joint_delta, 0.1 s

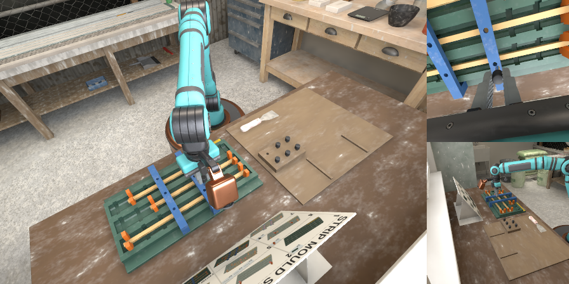R joints 52 17 82 0 81 -31, 536 -603 129, 0 1 -100, 35 93 1, 16. Base. Camera 822 -851 695, -45 50 -74, 80 59 -9

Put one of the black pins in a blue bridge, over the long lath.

R545543436497519456484 B500500500
